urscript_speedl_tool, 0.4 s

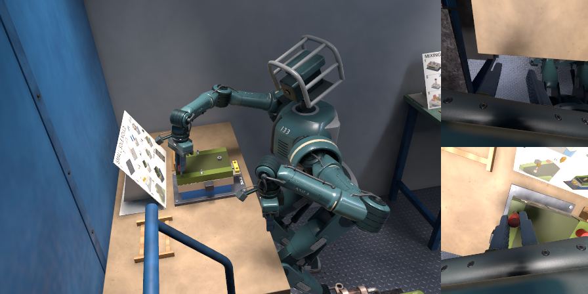R -228 844 1145, -13 99 -11, -62 0 78, 18. L 84 834 814, 0 100 0, 0 0 100, 42. Base. Camera 1818, -5 55 83, 100 8 0

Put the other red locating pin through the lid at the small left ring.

speedl(in_tool([-0.012, 0.001, 0.073, 0.00, 0.00, 0.00]), a=5) # right
rq_move(254) # right
speedl(in_tool([0.000, 0.000, 0.000, 0.00, 0.00, 0.00]), a=5) # left
rq_move(157) # left
set_base([0.000, 0.000, 0.000])
